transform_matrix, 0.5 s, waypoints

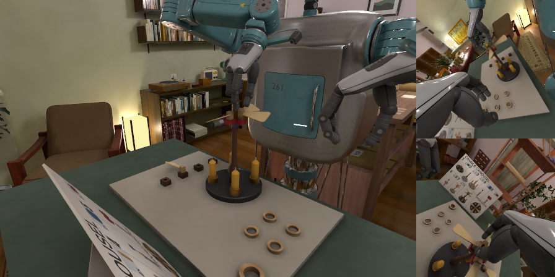R 394 20 251, 0 -1 -100, 100 7 0, 13, tips 15 27 124, 15 67 126, 6 44 71. L 404 270 234, 0 0 -100, -42 91 0, 36, tips 15 -21 124, 24 -72 125, 7 -72 125. Base. Camera 842 393 382, -63 -69 -36, -74 68 -2
right matrix: -0.075 0.997 0.002 0.394 0.997 0.075 -0.008 0.020 -0.009 0.001 -1.000 0.251; gripper: 0.013; thumb: 0.015 0.027 0.124; index: 0.015 0.067 0.126; middle: 0.006 0.044 0.071
left matrix: -0.907 -0.422 -0.001 0.404 -0.422 0.907 0.000 0.270 0.001 0.001 -1.000 0.234; gripper: 0.036; thumb: 0.015 -0.021 0.124; index: 0.024 -0.072 0.125; middle: 0.007 -0.072 0.125
base: 0.000 0.000 0.000

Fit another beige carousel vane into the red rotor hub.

right matrix: -0.075 0.997 -0.001 0.390 0.997 0.075 0.000 0.022 0.000 -0.001 -1.000 0.252; gripper: 0.007; thumb: 0.015 0.032 0.124; index: 0.015 0.061 0.126; middle: 0.006 0.044 0.073
left matrix: -0.901 -0.433 0.000 0.404 -0.433 0.901 -0.001 0.271 0.000 -0.001 -1.000 0.234; gripper: 0.037; index: 0.024 -0.072 0.126
